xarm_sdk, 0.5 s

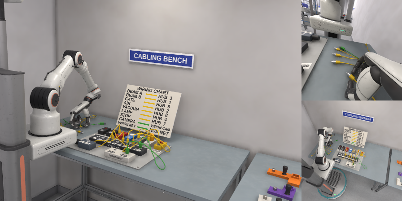R 500 157 2, -14 -28 -95, -90 43 1, 12, tips 24 43 155, 25 91 156, 9 62 105, -14 57 94, -31 56 84. Base. Camera -961 -1194 671, 85 47 -22, 50 -87 6
arm.set_servo_cartesian([500.0, 156.9, 1.9, 179.5, -17.9, -115.2])
arm.set_gripper_position(76)
arm.move_thumb(24.5, 42.9, 154.6)
arm.move_index(24.8, 90.8, 156.4)
arm.move_middle(9.1, 62.0, 104.8)
arm.move_ring(-13.8, 57.2, 94.0)
arm.move_little(-30.6, 55.7, 84.2)
base.move(0.0, 0.0, 0.0)

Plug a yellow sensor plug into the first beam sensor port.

arm.set_servo_cartesian([505.6, 169.2, 24.9, 179.6, -28.1, -114.7])
arm.set_gripper_position(77)
arm.move_thumb(24.5, 43.3, 154.9)
arm.move_index(24.8, 90.6, 156.4)
arm.move_middle(9.1, 62.0, 105.8)
arm.move_little(-30.3, 55.8, 84.4)
